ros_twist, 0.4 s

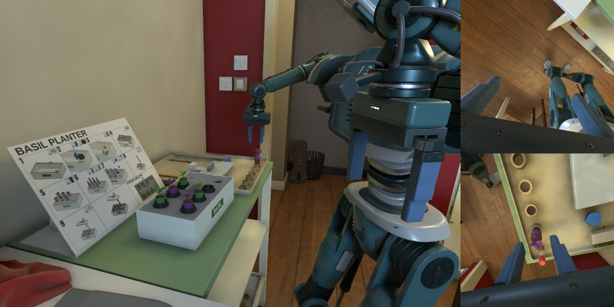R 234 -518 139, 1 0 -100, 91 -40 0, 39. L 253 330 293, 0 -1 -100, 0 -100 1, 110. Base. Camera 490 643 447, -12 -95 -30, -99 12 0

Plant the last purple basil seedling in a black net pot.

right_twist: {linear: {x: -0.023, y: -0.025, z: -0.054}, angular: {x: -0.02, y: 0.01, z: 0.02}}
right_gripper: {position: 0.039}
left_twist: {linear: {x: 0.000, y: 0.000, z: 0.000}, angular: {x: 0.00, y: 0.00, z: 0.00}}
left_gripper: {position: 0.110}
cmd_vel: {linear: {x: 0.000, y: 0.000}, angular: {z: 0.000}}
